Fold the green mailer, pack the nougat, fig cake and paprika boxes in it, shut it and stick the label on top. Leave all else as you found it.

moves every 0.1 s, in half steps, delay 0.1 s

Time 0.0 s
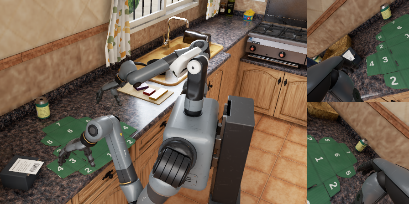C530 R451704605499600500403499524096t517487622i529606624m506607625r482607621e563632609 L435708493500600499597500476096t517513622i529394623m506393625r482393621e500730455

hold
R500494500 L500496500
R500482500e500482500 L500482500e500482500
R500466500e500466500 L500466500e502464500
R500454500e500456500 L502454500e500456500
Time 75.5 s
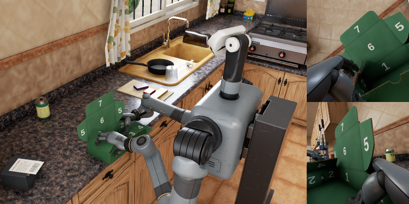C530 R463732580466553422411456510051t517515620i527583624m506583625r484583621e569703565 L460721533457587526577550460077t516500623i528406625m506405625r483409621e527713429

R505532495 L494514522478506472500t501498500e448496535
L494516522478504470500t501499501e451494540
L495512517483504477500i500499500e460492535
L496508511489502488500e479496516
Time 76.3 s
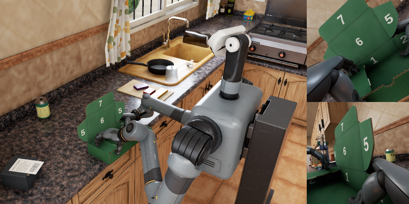C530 R463732580466552422411456510051t518515620i527583625m506583625r484583621e569703565 L460723536476596513583527451079t516500623i528405625m506403624r483409621e516712437

L497508505498500498500t501496501m500502501r500501500
L498510509484496499500t501497501i500499500e478494521
L498512513470490502500t501498500e455486540
L499514516464488503500t501499500e447480549
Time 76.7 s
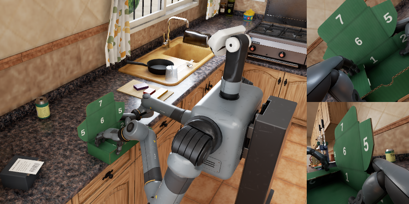C530 R463732580465552422411456510051t517516620i527583625m506583625r484583621e569703565 L460723537475597505584525451078t516499624i528406625m506403624r483409621e512710441

L498512513466494503500i500499500m500502500e458482545
L498508500475508499500
Ri500497499 L500504488486522493500
L498500480494530489500t501501500r500495500
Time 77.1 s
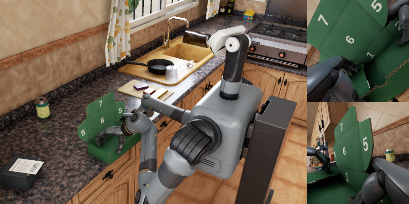C530 R463732580465552422411456510051t518516620i527583625m506583625r484583621e570703565 L461724537472595486582516446079t516499624i528405625m506402624r484410621e505708444

L498498478497534486500t500503500
L500498478497536486500m500504501
Rt487483499 L498498480497536486500t500501500i500501500r500499500
Ri500498500 L493500487498536488500t500495500m500502500
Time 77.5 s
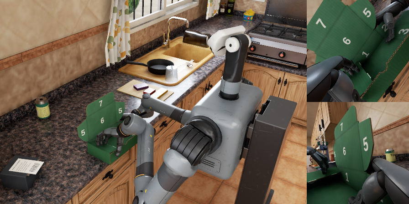C530 R463732580466552422411456510051t518516620i527583624m506583625r484583621e569703565 L462722532477597491567509426082t517502624i528405625m506402624r483405621e503707435

L488500492500536490500t500488501i500504501m500504501r500502500
L485502495500536490500t501479500i499509501m500506500
L483502497500536490500t501480499i499510500m500507500r500502500
L482502500500536490500t501486499i500508500r500504500
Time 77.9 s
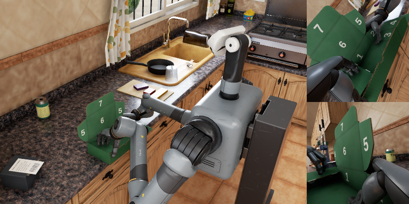C530 R463732580466553422411456509051t518516621i527583624m506583625r484583621e569703565 L460722530482598496544505411064t517489624i527411626m506405625r483407621e499704428

L480500500502536489500t499495499i500503499m500507500r501508500
L478500500502536489500t498502499i500498499m500504500r501508500
L478500502500536490500t498504499
Rt486483499 L481502506504536491500t497504500i500497500r500501500
